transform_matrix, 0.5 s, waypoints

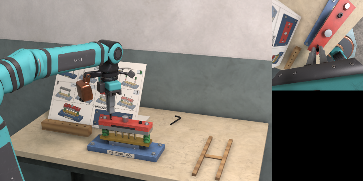R 475 -87 163, 0 0 -100, -64 -76 0, 12. Camera -814 -769 776, 86 38 -35, 40 -92 -1
matrix: 0.765 -0.644 -0.002 0.475 -0.644 -0.765 0.001 -0.087 -0.002 0.000 -1.000 0.163; gripper: 0.012

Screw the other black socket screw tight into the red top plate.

matrix: 0.765 -0.644 -0.002 0.475 -0.644 -0.765 0.001 -0.087 -0.002 0.000 -1.000 0.139; gripper: 0.000
